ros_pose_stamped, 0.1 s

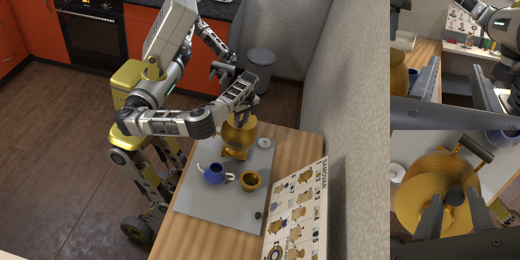R 407 41 253, 0 0 -100, -61 -79 0, 31. L 230 231 277, 1 -99 12, -100 -1 0, 40. Base. Camera 550 -925 1202, -23 65 -73, 93 38 5
right_pose: {position: {x: 0.4070, y: 0.0410, z: 0.2527}, orientation: {x: -0.946, y: 0.323, z: -0.001, w: 0.000}}
right_gripper: {position: 0.0315}
left_pose: {position: {x: 0.2296, y: 0.2313, z: 0.2770}, orientation: {x: 0.471, y: -0.466, z: 0.531, w: 0.529}}
left_gripper: {position: 0.0397}
base: {forward: 0.0000, left: 0.0000, turn_left: 0.000}

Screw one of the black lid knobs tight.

right_pose: {position: {x: 0.4070, y: 0.0410, z: 0.2527}, orientation: {x: -0.952, y: 0.306, z: -0.002, w: 0.001}}
right_gripper: {position: 0.0175}
left_pose: {position: {x: 0.2294, y: 0.2314, z: 0.2767}, orientation: {x: 0.471, y: -0.466, z: 0.531, w: 0.529}}
base: {forward: -0.0001, left: 0.0000, turn_left: 0.000}
